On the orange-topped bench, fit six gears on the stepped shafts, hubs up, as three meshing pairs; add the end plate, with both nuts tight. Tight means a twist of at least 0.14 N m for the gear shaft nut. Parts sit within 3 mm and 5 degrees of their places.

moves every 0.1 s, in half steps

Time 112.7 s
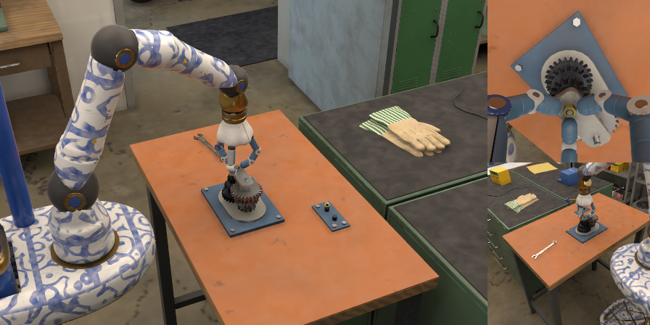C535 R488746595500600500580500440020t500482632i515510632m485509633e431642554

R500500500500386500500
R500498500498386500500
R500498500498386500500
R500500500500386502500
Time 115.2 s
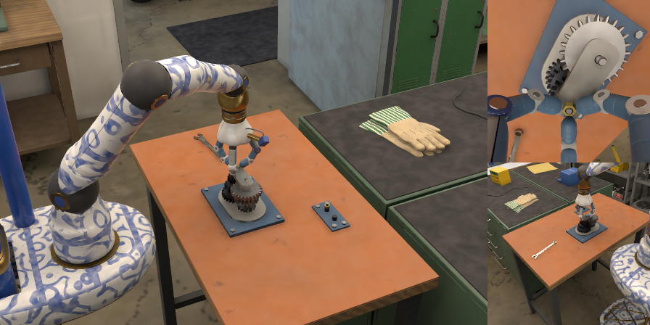C535 R488746596500600500407500463017t500484633i514509633m486508633e448651532

R500500500500506500500t500505500
R500500500500508500500t500505500i495497500m505497500
R500500500500510500500t500500499i499499499m505497499
R500500500500524500500m502499500
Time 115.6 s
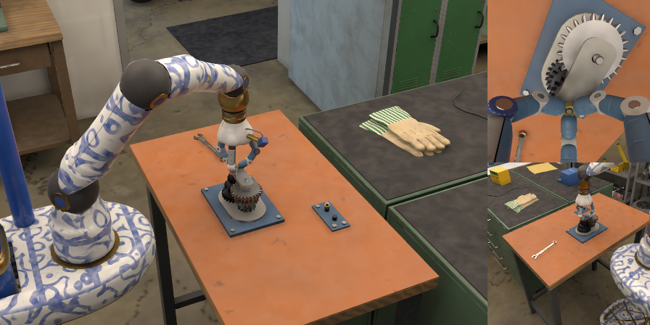C535 R488746596500600500405500470010t500486633i512507634m490506633e447651533

R500500500500544500500t500503497i496497496m503498497
R500500500500574500500t500506497i492496495m505497495
R500500500500598500500m505496495
R500500500500610500500t500506497i492496495m506496495
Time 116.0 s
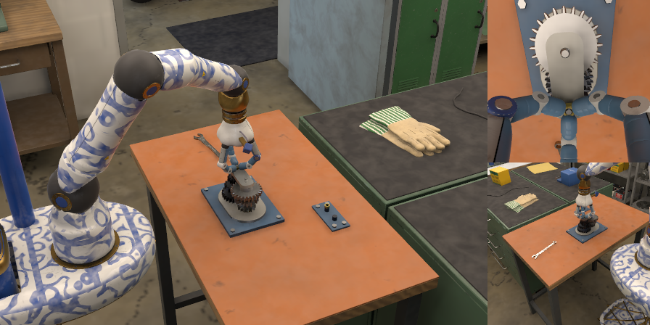C535 R488746596500600500404500527008t500487633i511506632m491505632e444648537

R498500500502614500500i492496495m507496495
R498500500502614500500t500507496i492496495e482488522
R498500500500614500500
R498500500500614500500
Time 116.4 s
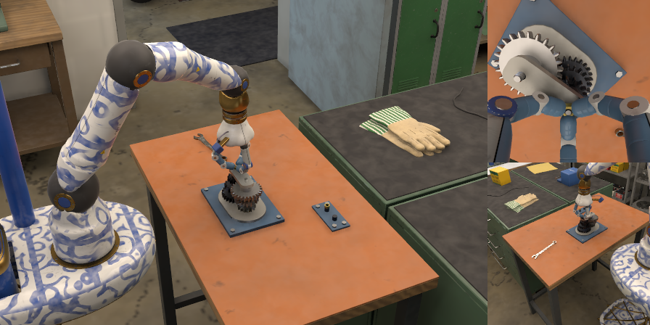C535 R488746596500600500456500590008t500487633i510506632m490505632e439645542

R498500500500614500500t500506496
R498500500500614500500
R498500500500614500500
R498500500500614500500
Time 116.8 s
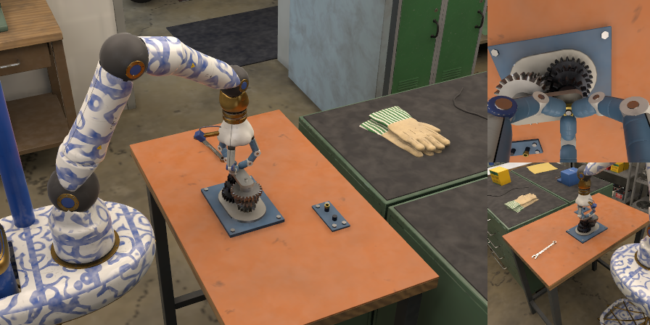C535 R488746595500600500537500593008t500488632i510507632m490505632e436644547

R498500500502612500500
R498500502502612500500i494495496m509495494
R498500502500614500500
R498500502500614500500
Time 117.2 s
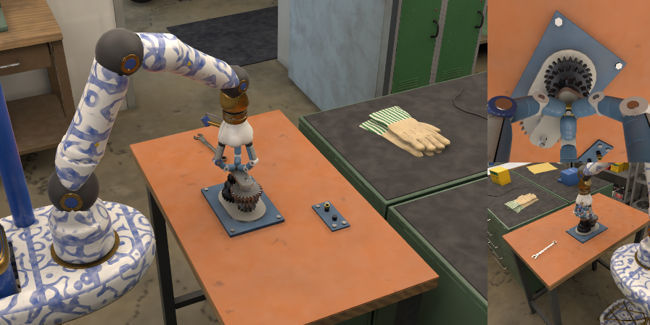C535 R488746595500600500594500535008t500488632i510506632m490505632e433643551

R498500502500614500500
R498500500500614500500
R498500502500614500500e495500508
R498500502500612500500
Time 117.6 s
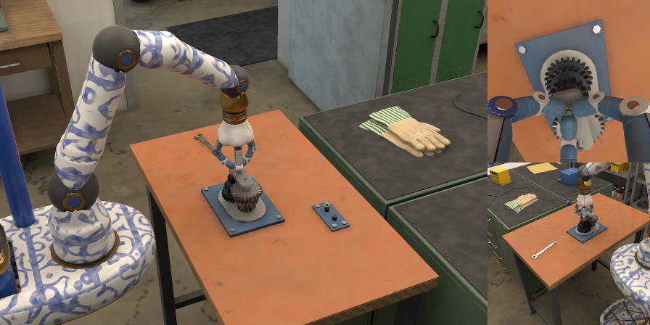C535 R488746595500600500593500463008t500488632i510507632m490506632e431642553

R498500502500612500500
R498500502500614500500
R500500500500614500500
R500500500500614500500
